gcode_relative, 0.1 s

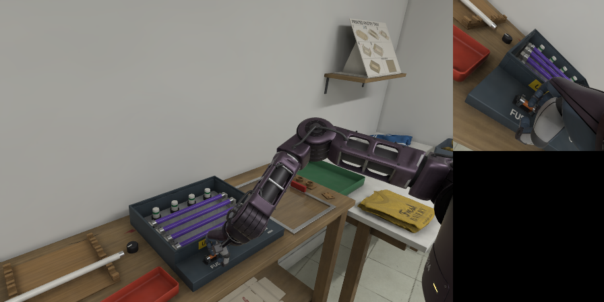R 552 -40 42, 1 0 -100, 86 -51 1, 10, tips 14 23 90, 15 55 91, 5 36 62, -8 34 56, -18 33 50. Base. Camera 307 511 591, 36 -85 -38, -91 -40 4

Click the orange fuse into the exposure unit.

G91 G1 X0.5 Y0.2 Z5.0 A0.0 B0.0 C0.0 S14.5
